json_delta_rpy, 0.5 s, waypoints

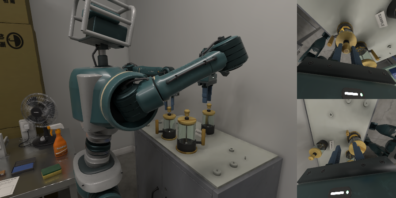R 486 -107 282, 0 0 -100, -93 -36 0, 37. L 422 113 195, -4 -11 -99, 61 -79 6, 26. Base. Camera -146 -695 487, 46 86 -23, 88 -48 -2

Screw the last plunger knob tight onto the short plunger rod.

{"right": {"position": {"x": 0.6, "y": -0.1, "z": -0.8}}, "left": {"position": {"x": 1.9, "y": -4.4, "z": -1.2}, "rotation": {"roll": 2.1, "pitch": -7.8, "yaw": -63.1}, "grip": 0.00}, "base": {"forward": -0.1, "left": -0.1, "turn_left": 0.0}}
